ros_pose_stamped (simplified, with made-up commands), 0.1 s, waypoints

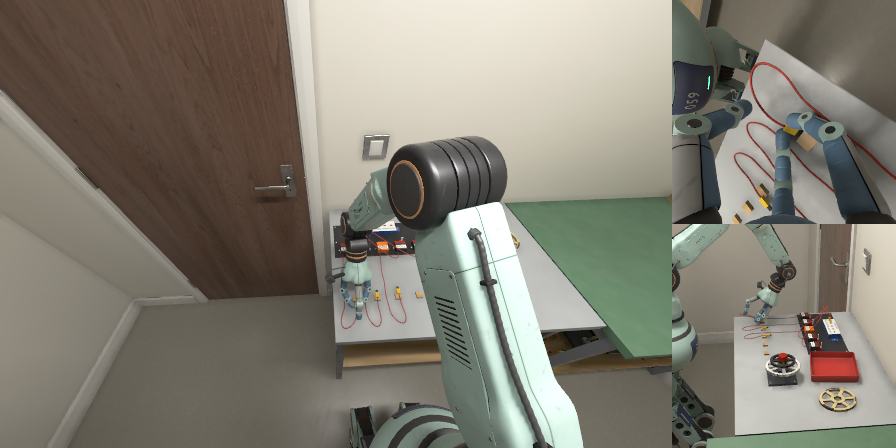R 326 126 26, -53 0 -85, 85 -1 -53, 33, tips 0 -49 147, 11 5 147, -11 5 147. Base. Camera 51 205 688, 67 -4 -74, -6 -100 0
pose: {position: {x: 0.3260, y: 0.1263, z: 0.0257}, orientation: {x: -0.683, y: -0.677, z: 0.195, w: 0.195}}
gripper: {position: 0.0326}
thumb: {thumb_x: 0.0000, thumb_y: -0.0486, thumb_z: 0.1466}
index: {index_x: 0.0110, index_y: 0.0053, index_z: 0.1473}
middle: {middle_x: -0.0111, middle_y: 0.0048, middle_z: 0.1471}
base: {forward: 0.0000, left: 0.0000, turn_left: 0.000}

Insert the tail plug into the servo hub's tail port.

pose: {position: {x: 0.3311, y: 0.1262, z: 0.0288}, orientation: {x: -0.701, y: -0.696, z: 0.108, w: 0.110}}
gripper: {position: 0.0177}
thumb: {thumb_x: 0.0000, thumb_y: -0.0487, thumb_z: 0.1466}
index: {index_x: 0.0003, index_y: 0.0044, index_z: 0.1429}
middle: {middle_x: 0.0000, middle_y: 0.0043, middle_z: 0.1424}
base: {forward: -0.0001, left: 0.0001, turn_left: 0.000}
